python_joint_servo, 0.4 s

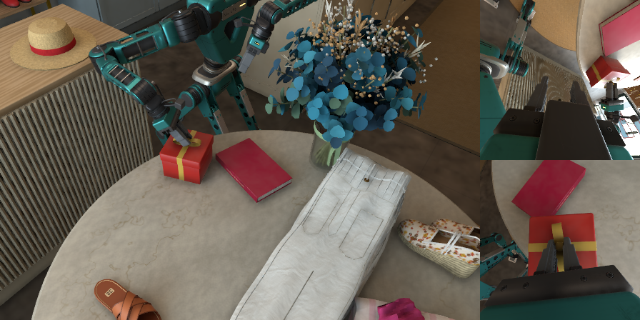R joints 113 125 -105 111 -77 72 -42, 292 -514 908, 50 27 -82, 47 -88 0, 17. L joints 108 2 -91 102 -63 60 -54, 264 -163 999, -21 -41 -89, 52 -82 25, 46. Torso joints 136. Camera 964 -1194 1800, -39 58 -72, 81 59 4
right.servo_j([1.967, 2.175, -1.825, 1.941, -1.352, 1.259, -0.741])
right.gripper.move(0.017)
left.servo_j([1.883, 0.028, -1.583, 1.782, -1.104, 1.051, -0.936])
left.gripper.move(0.046)
torso.move(0.136)

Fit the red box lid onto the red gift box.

right.servo_j([1.958, 2.230, -1.826, 2.069, -1.303, 1.326, -0.857])
right.gripper.move(0.000)
left.servo_j([1.777, -0.075, -1.835, 1.845, -1.516, 0.430, -0.278])
